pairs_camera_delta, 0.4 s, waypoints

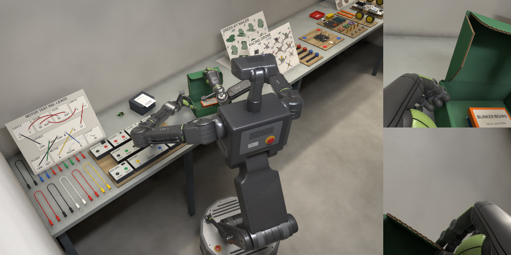R 80 -317 1991, -32 -34 88, -16 -90 -40, 0, tips 16 38 124, 22 53 126, 5 53 124, -12 52 122, -27 55 108. L 2 -143 2000, 77 18 61, 41 59 -69, 67, tips 17 -6 124, 21 -88 126, 4 -88 126, -12 -88 122, -27 -88 109. Base. Camera 2212, -3 -72 -69

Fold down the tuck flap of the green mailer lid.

R: position x=+6 y=+7 z=-17 rotation rx=-2.6 ry=+0.8 rz=-0.8 grip=+4 thumb thumb_x=+0 thumb_y=-3 thumb_z=+0 index index_x=+0 index_y=+4 index_z=+0 middle middle_x=+0 middle_y=+3 middle_z=+0 ring ring_x=-1 ring_y=+4 ring_z=+0 little little_x=+0 little_y=+4 little_z=+0 | L: position x=+1 y=+14 z=+11 rotation rx=-1.4 ry=+0.1 rz=+1.2 grip=-15 thumb thumb_x=-20 thumb_y=-6 thumb_z=-3 index index_x=-4 index_y=-3 index_z=+0 middle middle_x=+2 middle_y=+2 middle_z=+1 ring ring_x=+0 ring_y=+0 ring_z=+0 little little_x=+0 little_y=-2 little_z=-1 | base forward=+0 left=+0 turn_left=+0.0
